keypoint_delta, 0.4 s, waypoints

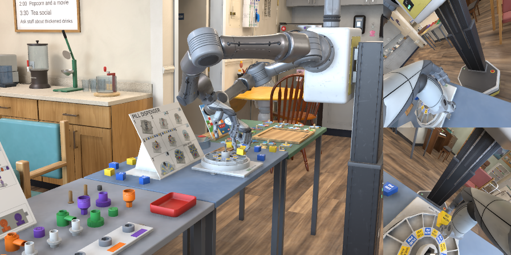R 223 501 2051, 0 100 0, 88 0 -48, 18, tips 15 26 134, 16 72 135, 7 49 68, -12 47 60. L 136 399 1860, 0 100 0, -93 0 -37, 53, tips 13 -16 134, 25 -86 136, 7 -86 136, -11 -86 131. Base. Camera 600, 0 20 98, 100 0 0

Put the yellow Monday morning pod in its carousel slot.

R499506500514500493488500506t500511497i502489497m500500500r500500500 L500500500496500498504500502t500500500i500500500m500500500r500500500 B500500500
